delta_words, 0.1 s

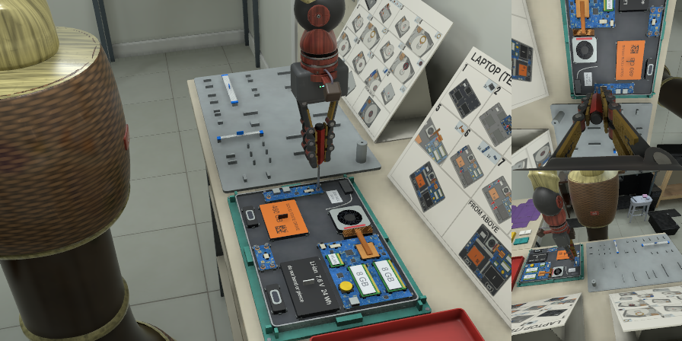R 92 581 908, 1 100 1, -98 1 -22, 16. Camera 1539, -3 56 83, 100 5 0

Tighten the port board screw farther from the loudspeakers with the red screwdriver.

R right 1 down 2 cw 10 tipleft 1 close 16
